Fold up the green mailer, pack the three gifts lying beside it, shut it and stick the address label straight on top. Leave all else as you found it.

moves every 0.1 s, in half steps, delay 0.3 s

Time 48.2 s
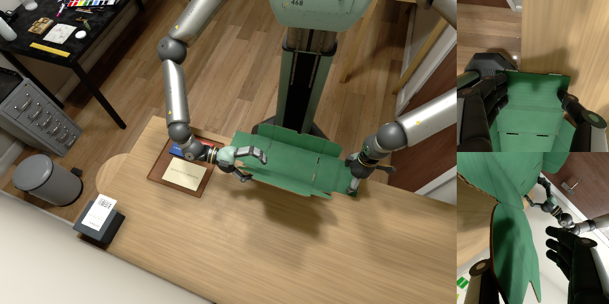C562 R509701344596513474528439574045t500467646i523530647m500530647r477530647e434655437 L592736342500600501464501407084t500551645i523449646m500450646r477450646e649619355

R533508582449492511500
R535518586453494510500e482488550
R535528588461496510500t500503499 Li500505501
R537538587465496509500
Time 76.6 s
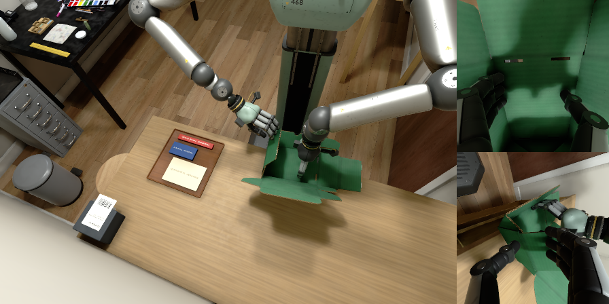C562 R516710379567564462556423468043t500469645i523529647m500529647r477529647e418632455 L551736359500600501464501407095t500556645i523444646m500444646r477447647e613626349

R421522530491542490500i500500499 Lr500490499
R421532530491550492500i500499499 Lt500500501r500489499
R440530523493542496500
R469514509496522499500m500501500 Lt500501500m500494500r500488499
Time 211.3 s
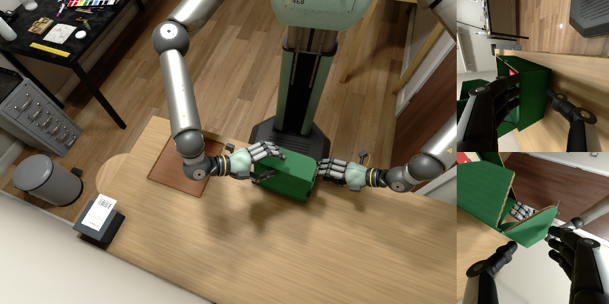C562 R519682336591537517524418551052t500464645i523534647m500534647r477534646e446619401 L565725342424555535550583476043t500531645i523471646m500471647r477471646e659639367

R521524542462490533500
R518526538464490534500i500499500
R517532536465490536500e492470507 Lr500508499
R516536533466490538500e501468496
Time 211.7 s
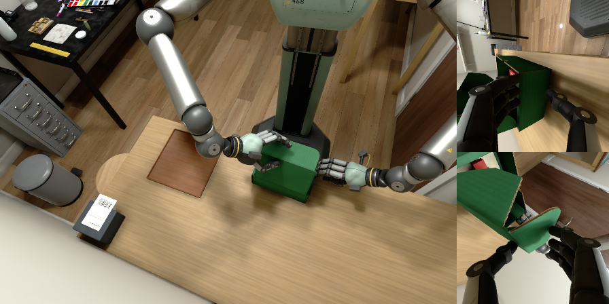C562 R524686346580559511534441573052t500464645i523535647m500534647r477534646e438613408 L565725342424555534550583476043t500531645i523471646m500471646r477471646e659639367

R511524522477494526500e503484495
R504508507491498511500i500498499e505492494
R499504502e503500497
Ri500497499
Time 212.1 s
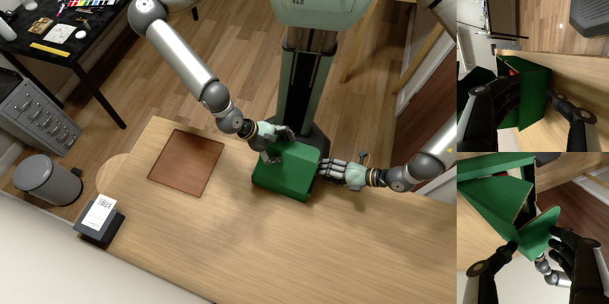C562 R527693353562579497540472587052t500464645i523535647m500534647r477534646e437608409 L565725342424555534550583476042t500531645i523471646m500471646r477471646e659639367

R500502500500500500500i500497500
R501512504493500511500
R504526507482498522500i500497500
R507534508476498530500
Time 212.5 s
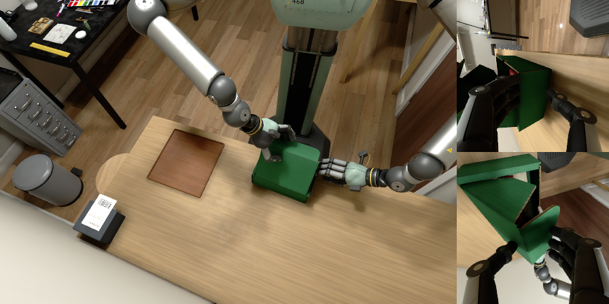C562 R527693353560580496540474588052t500464645i523535646m500534647r477534646e437607409 L565725342424555534550583476043t500531645i523471646m500471646r477471646e659639367

R506536506476498532500 Li500510499r500507499
R503536503482498531500i500496500
R502536499487500527500 Lm500509498
R501538498487502527500t500500501
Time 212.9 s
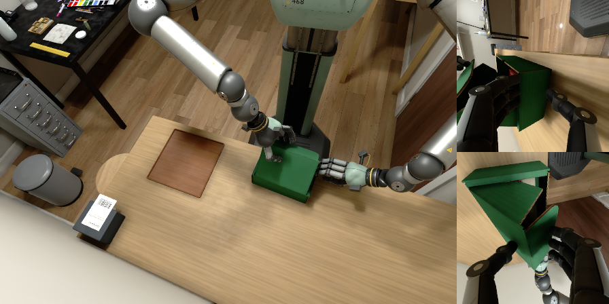C562 R528699354546588485543493590052t500464645i523535646m500534647r477534646e441606405 L565725342424555534550583476042t500531645i523471646m500471646r477471646e659639367

R500536500485502527500
R500524500489500518500
R500510500496500507500
Ri500495500
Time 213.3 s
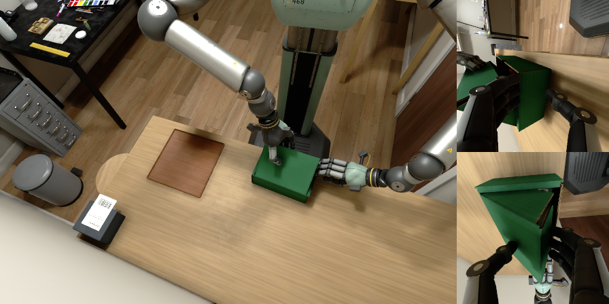C562 R528706354529593477543509590052t500464645i523535647m500534647r477534646e447606399 L565725342424555534550583476043t500531645i523471647m500471647r477471647e659639367

hold
hold
R498506501497500503500t500501499 Lr500508499
R501514504495500510500
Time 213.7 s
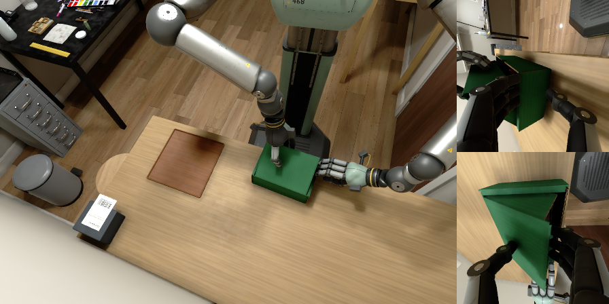C562 R528709354521594472542517589053t500464646i523535647m500534647r477534646e451607396 L565725342424555534550583476043t500531645i523471647m500471646r477471647e659639366

R504516507501500510500m500499500
R505512509511502507500i500495499 Lm500509499
R504508507512502505500
Rt500501500i500496499
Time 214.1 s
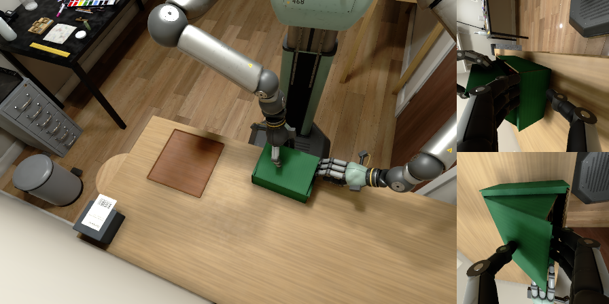C562 R529711355516594470541521589053t500464645i523535647m500534647r477534646e455607394 L565725342424555534550583476043t500531645i523471647m500471647r477471647e659639366

Rt500504500i500497499m500498500r500499500
Rt500507499m500497499r500497500 Li500511498m500510498
R499502502
Rt500499500i500505500m500505500r500507500
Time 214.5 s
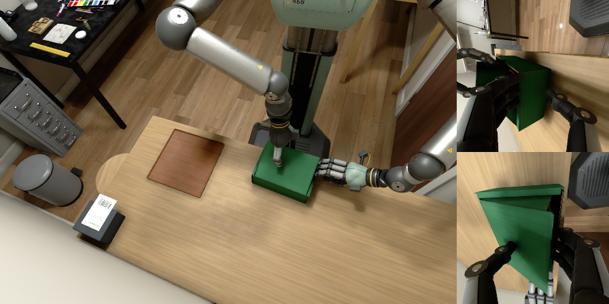C562 R529712355513596475542518589055t500462645i523535647m500535647r477534646e458607392 L565725341424555534550583476043t500531645i523470647m500470647r477471647e659639366

Rt500499500i500514500m500514500r500514500
Ri500514500m500514500r500514500
Ri500514499m500514499r500513500
Ri500511499m500510499 Li500511498
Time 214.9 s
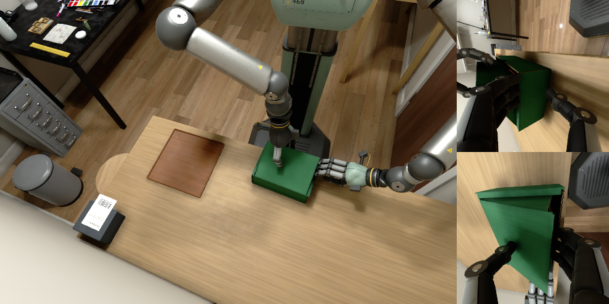C562 R529712355513596475541518589058t500462644i523538647m500537646r477537646e458607392 L565725342424555534550583476043t500531645i523471647m500471647r477471647e659639367

Ri500505501m500504501r500505501 Lm500510498
Rr500504501
Ri500500502m500500502r500503501
Ri500501501m500501501r500504500
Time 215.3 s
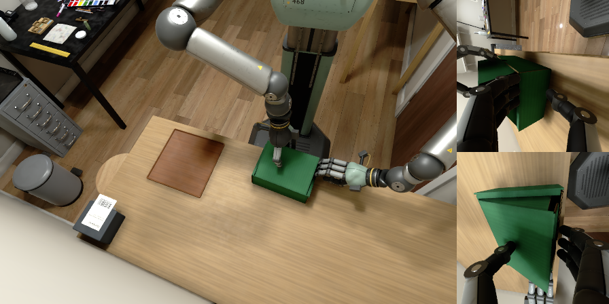C562 R529712356513596475541517589074t500462644i523555646m500553646r477551647e458607392 L565725342424555534550583476043t500531645i523471647m500471647r477471647e659639367

Rt500501500i500503501m500502501r500504500 Lr500509498
Ri500504501m500503501r500504501
Rm500503501r500504501 Li500512498
Ri500504500m500504500r500504500 Lm500510498
Ri500505500m500505500r500505500
R502508506503500497500i500505499r500505499 Li500511498
R503516510509500495500i500505499m500504500r500505499
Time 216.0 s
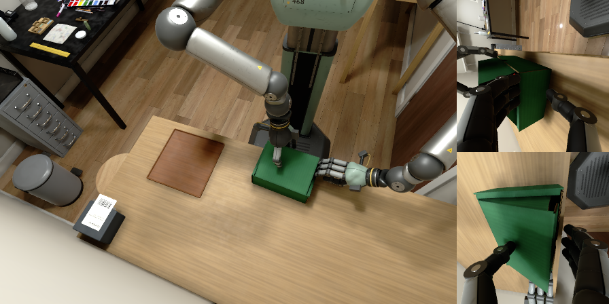C562 R529712356513596475541517589079t500462644i523560649m500558649r477560648e458607392 L565725342424555534550583476043t500531645i523471647m500471647r477471647e659639367

R503522510511500495500i500505499m500504500r500505499
R502526508513500494500m500504500e504516499
R500526506511500495500i500503500m500504500r500503500e504514499
R499524504i500503499m500504499r500503500
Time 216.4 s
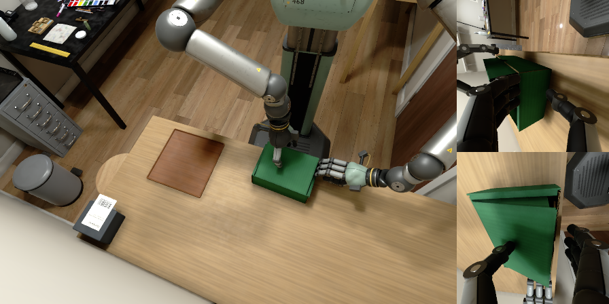C562 R530715357515597480542512590085t500460644i523567648m500563648r477566647e457609392 L565725342424555534550583476042t500531645i523471646m500471646r477471646e659639367

R499518504i500504499m500505499r500503500
Rm500505499r500504499
Lr500508498
Ri500501500r500502500
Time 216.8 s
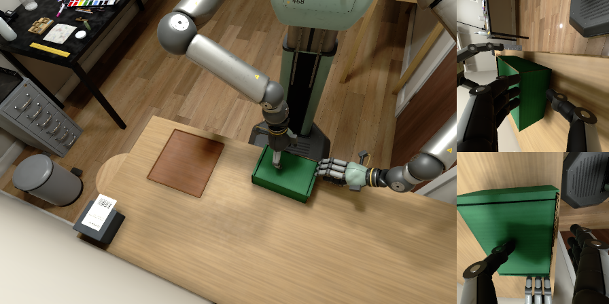C562 R530718357517597483542509590090t500461644i523571647m500568648r477571647e458611392 L565725342424555534550583476042t500531645i523471646m500471646r477471646e659639366

Rt500491502i500499500m500500499r500499500 Lr500508498
R490492509503510491500t500487501i500495500m500497499r500494500 Lr500508499
R475468514501522483500t500491501i500492500m500493499r500491500
R462460514497530476500t500497501i500491500m500491500r500490500 Lr500508499
R456470520496536472500t500499500i500490500m500490500r500490500 Lr500508499
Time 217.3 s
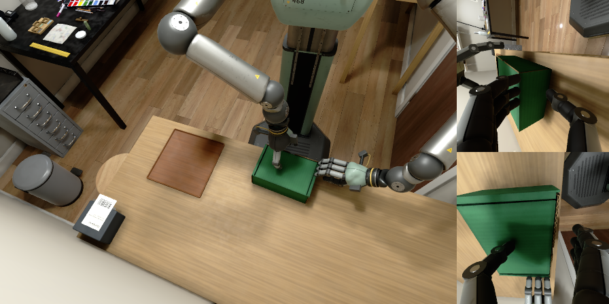C562 R530718358517597482543509590096t500458644i523572647m500571647r477572647e456611393 L565725342424555534550583476042t500531645i523471646m500471646r477471646e659639366

R453484525494540468500i500490500m500490500r500490500 Lm500510499
R451488523492544467500t500487500i500489500m500489500r500489500
R451488523490546467500i500489500m500489500r500489500e421528610
R451488523490544467500i500489500m500488500r500488500e432522613
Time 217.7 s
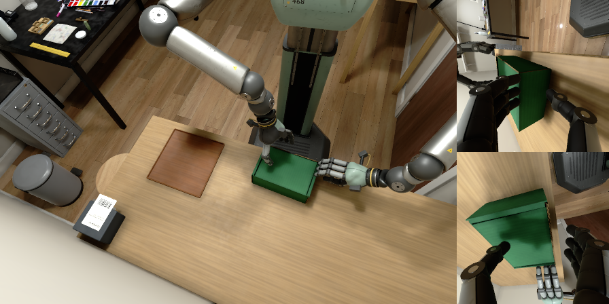C562 R522711361530592474564501577092t500451645i523560647m500561647r477560647e437613409 L565725342424555534550583476043t500531645i523471646m500471646r477471646e659639367

R451490523490542467500i500489500m500488500r500488500
R450492522493542469500i500489500m500488500r500488500
R440490514493544469500i500489500m500489500r500489500
R423490507490544467500i500488500m500489500r500489500 Lm500509498
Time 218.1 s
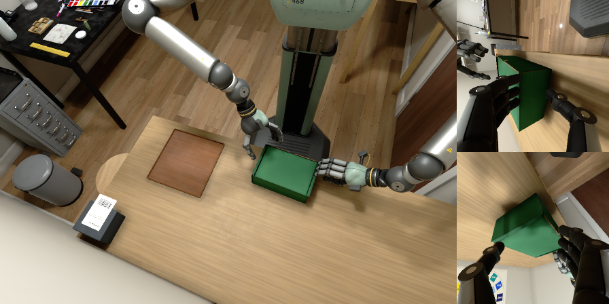C562 R512708365540581457584487552090t500440645i523547647m500547647r477546647e422618433 L565725342424555534550583476043t500531645i523471647m500471647r477471647e659639367

R405494498490542467500i500488500m500488500r500489500
R394498489491542469500t500511500i500499500m500499500r500499500
R393498485491540471500t500508500i500499500m500499500r500499500 Lr500507499
R392496483491540471500t500510500i500497500m500498500r500497500
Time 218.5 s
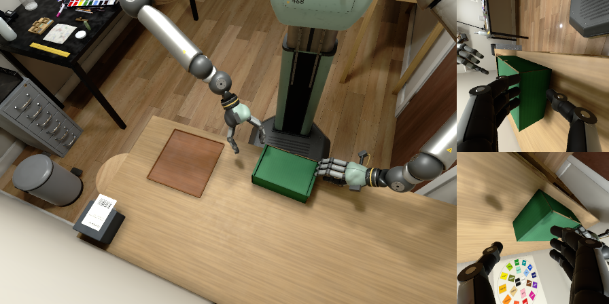C562 R497706367541568439591467524078t500438645i523534647m500534647r477533647e416621458 L565725342424555534550583476042t500531645i523471646m500471647r477471647e659639367

R390496483491540471500t500509500i500495500m500495500e499492538
R390496483491540471500t500511500
R390496481491542471500t500512500 Li500510499
R392496483493542471500t500512500
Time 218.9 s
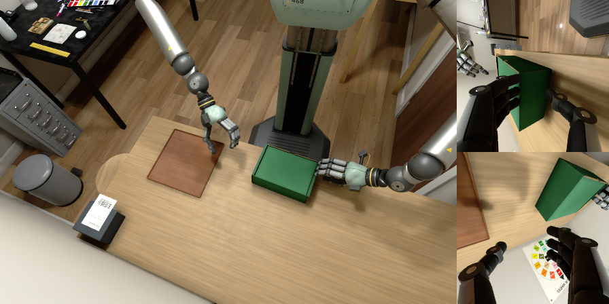C562 R473705363534555424585448500065t500447645i523530647m500530647r477529647e415619470 L564725342424555534550583476042t500531645i523471646m500471646r477471647e659639366

R392494481491540471500t500512500
R392496481492540473500t500512500
R392496483492540473500t500501500i500499500m500499500r500499500
R394494482491542471500t500504499i500497499m500497499r500497499
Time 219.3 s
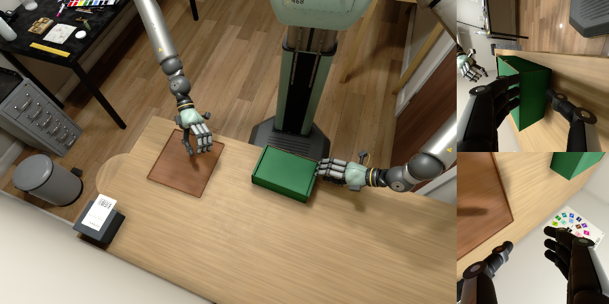C562 R449703359520545413568430480049t500460645i523527647m500527647r477527647e415620474 L565725342424555534550583476042t500531645i523471647m500471647r477471647e659639366

R394494482493542471500t500503500i500500499m500499500r500499500
R394494480494540473500t500505500m500501500e500506479
R391494479492540473500t500501500i500501500m500501500
R394492480492542473500t500504499i500498500m500498500r500498500
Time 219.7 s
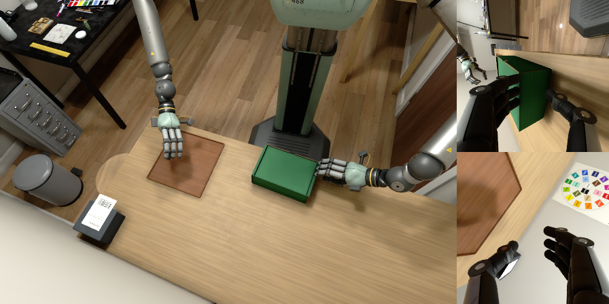C562 R424703355502537407543416468041t500466645i523526647m500525646r477526646e415621473 L565725342424555534550583476042t500531645i523471647m500471646r477471647e659639366

R394494482493542471500t500503500i500500501m500501500r500501500
R396494482493540471500t500503499i500499500m500499500r500499499 Lm500508499
R404504473493536477500t500501500i500501500m500501500r500501500 Li500510498
R418518464494530481500r500501500 Lr500506499
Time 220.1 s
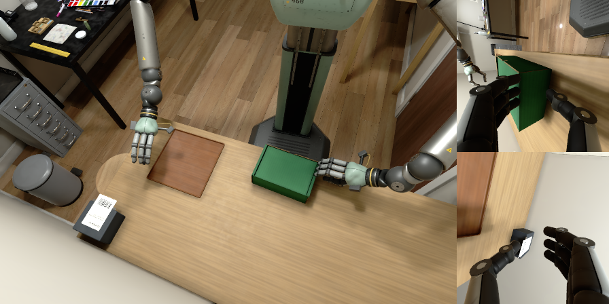C562 R400701350482534408513408464038t500470645i523526646m500525646r477525647e415623469 L565725342424555534550583476042t500531645i523471647m500471647r477471647e659639366

R439540450496518489500e515540424
R458560438499508496500
R483546451
R499522482
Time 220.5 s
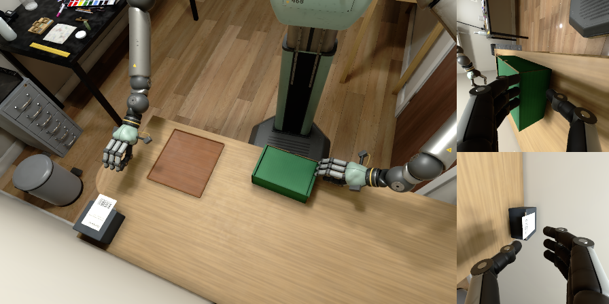C562 R380704344467534412489406468037t500472645i523526646m500526646r477526646e417629459 L565725342424555534550583476043t500531645i523471647m500471647r477471647e659639366

hold
Lr500507499
hold
hold
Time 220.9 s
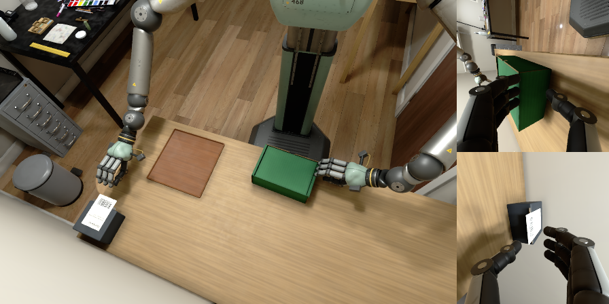C562 R375712336465534413487406468037t500472645i523526646m500526646r477526646e420635450 L565725342424555534550583476043t500531645i523471647m500471647r477471647e659639367

hold
R503498497
hold
hold
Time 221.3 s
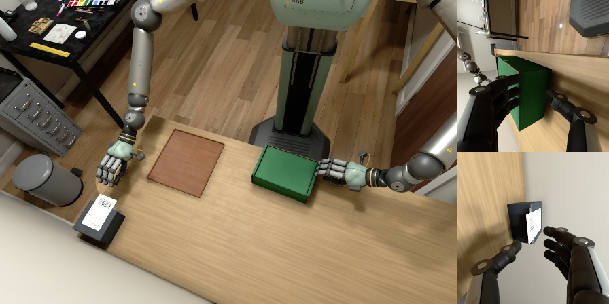C562 R376712336465534413487406468037t500472645i523526646m500526646r477526646e420635450 L565725342424555534550583476043t500531645i523471647m500471647r477471647e659639367

hold
R498508486500502500500
R494520468
R494526460500502500500 Lm500509498
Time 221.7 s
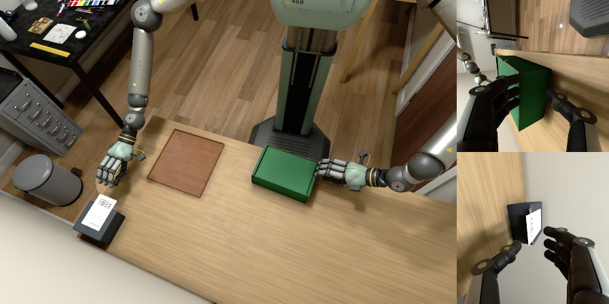C562 R376712336465534413488406468037t500472645i523526646m500526646r477526646e420635450 L565725342424555534550583476043t500531645i523471647m500471647r477471647e659639367

R491524463
R488520462500502500500
R489518464
R495510476
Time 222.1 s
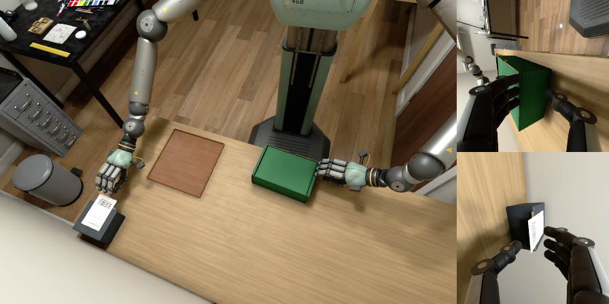C562 R374717328464534413487406468037t500472645i523526646m500526646r477526646e426642441 L565725342424555534550583476043t500531645i523471646m500471646r477471647e659639367

hold
R501498502
hold
Rt500506501i500503500m500497501r500503500 Lm500509499
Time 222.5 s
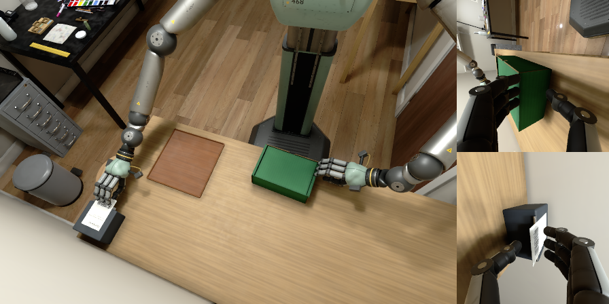C562 R372720323464534413487406468037t500472645i523526646m500526646r477526646e431647434 L564725342424555534550583476043t500531645i523471646m500471646r477471646e659639367

Rm500495499
Rt500506500m500495499
Rt500508499m500494499
Rt500508499
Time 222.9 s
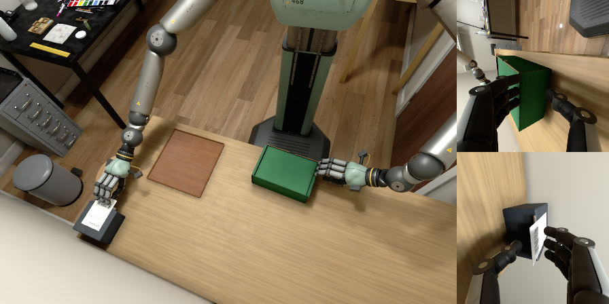C562 R372720323464534413487406468031t500475645i523528647m500524647r477528646e431647434 L565725342424555534550583476043t500531645i523471646m500471646r477471646e659639367

Rt500508499m500495499
Rt500507499m500495499
Rt500507499m500495499
Rt500507498m500496499 Li500510499r500507499
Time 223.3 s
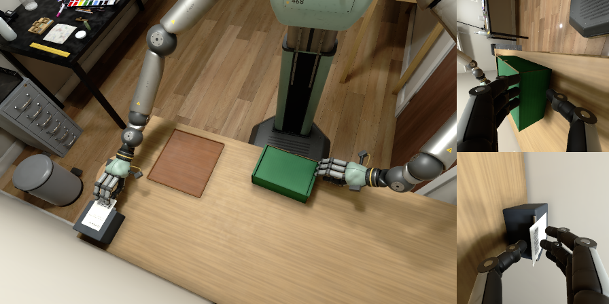C562 R372720323464534413487406468018t500483644i523529647m500518646r477529647e431647434 L565725342424555534550583476043t500531645i523471646m500471647r477471646e659639367

Rt500507498m500496499
Rt500507498m500496499
Rt500507498m500496499
Rt500505499m500496500
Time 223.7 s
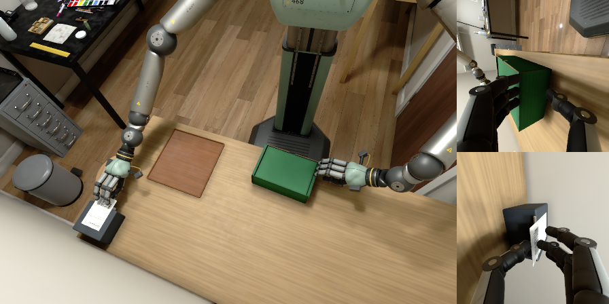C562 R372720323464534413487406468005t500490643i523529647m500513644r477529647e431647434 L565725342424555534550583476043t500531645i523471647m500471647r477471647e659639367

Rt500505499
Rt500505500
R501498502
R501498502t500505499
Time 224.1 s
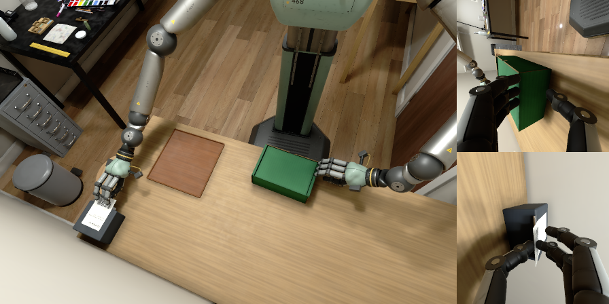C562 R372720323464534413487406468000t500495642i523529647m500512645r477529647e431647434 L565725342424555534550583476043t500531645i523471647m500471647r477471647e659639367

hold
hold
R500492500t500503498 Li500511498r500508499
R502484499t500502497
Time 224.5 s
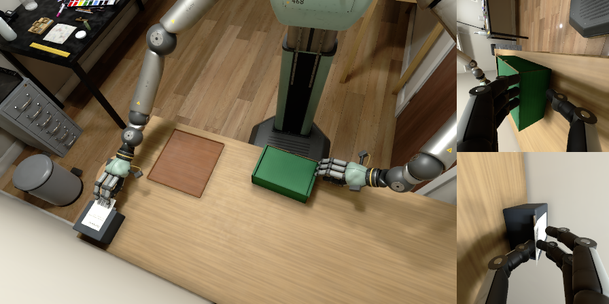C562 R372720323464534413487406469000t500497643i523529647m500512646r477529647e431647435 L565725342424555534550583476043t500531645i523471647m500471647r477471647e659639367

R504480505
R506476513t500500499
R511468524e470460530
R514456533
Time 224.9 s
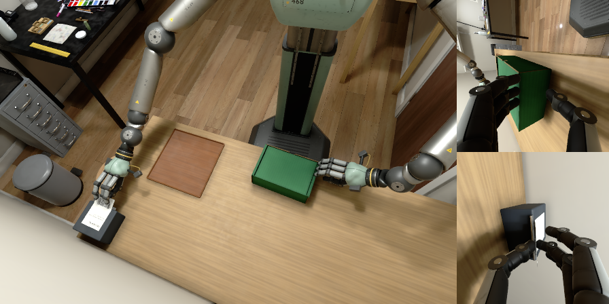C562 R372717323464534413487406469000t500496642i523529647m500511645r477529647e429644436 L565725342424555535550583476043t500531645i523471647m500471647r477471647e659639367

R516438539 Lm500509498
R519422540t500501500
R530416537500496500500
R546426534500488500500
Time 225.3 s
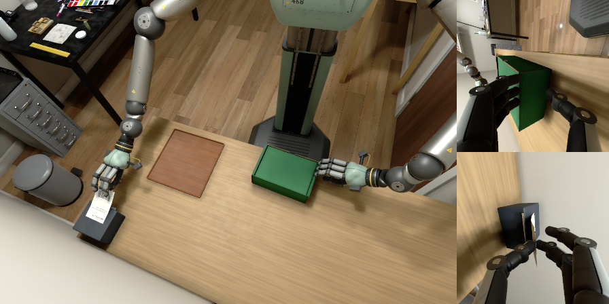C562 R375708330463534413487406468000t500496642i523529647m500511645r477529647e421634447 L565725342424555534550583476043t500531645i523471647m500471647r477471647e659639367

R571452528499476498500
R593480524499466498500
R606492520499462498500e496482528
R610498519499460498500
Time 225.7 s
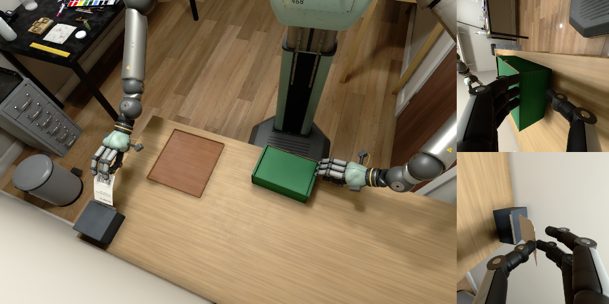C562 R385693338471534411489406467000t500496642i523529647m500511645r477529647e415623462 L564725342424555534550583476042t500531645i523471646m500471646r477471647e659639367

R612498518498460499500
R613500520499460498500
R611498520499460498500
R610496519499460498500 Lr500507499
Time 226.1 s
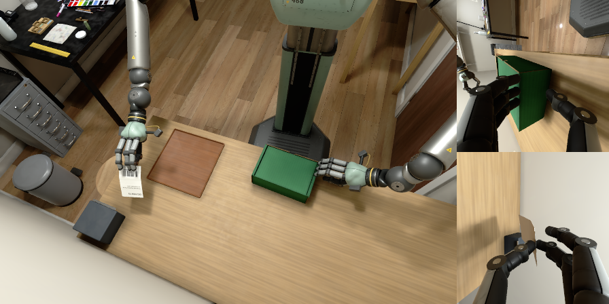C562 R408692342498534406498406467000t500496642i523529647m500511645r477529647e415620468 L564725342424555534550583476043t500531645i523471646m500471646r477471647e659639366

R610496519500460500500
R610496519498460501500
R610498519498460499500
R610498519499460498500e499498477
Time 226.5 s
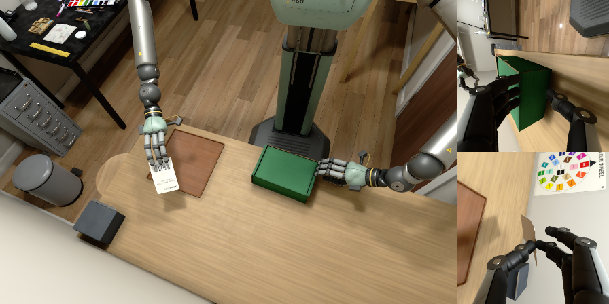C562 R433692346525533409508406468000t500496642i523529647m500511645r477529647e415619471 L564725342424555534550583476043t500531645i523471646m500471646r477471647e659639366

R612496518499460498500
R610496517499460498500 Lm500509499
R610500517499460498500
R610496517500460500500
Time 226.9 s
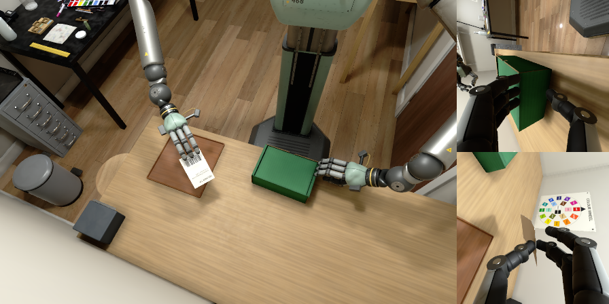C562 R457691351550532420517405473000t500496642i523529647m500511645r477529647e415619468 L564725342424555534550583476043t500531645i523471646m500471646r477471647e659639366

R612496516500460500500
R612496516499460498500
R613498514499462498500e509506434 Li500510499
R612498510500466500500
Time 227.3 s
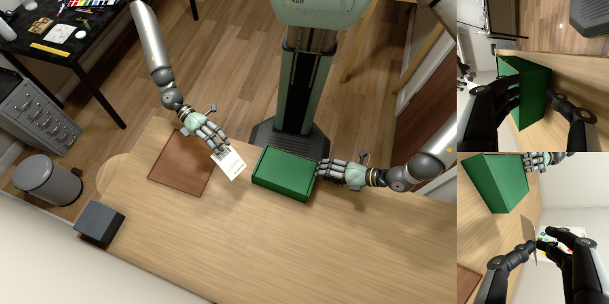C562 R481691355572532438524405479000t500496642i523529647m500511645r477529647e415621460 L565725342424555534550583476043t500531645i523471647m500471647r477471647e659639367

R609504494501474502500
R606512478501484504500 Li500510498r500507498
R603518462501494504500e534526414
R597520460503498503500e539522415
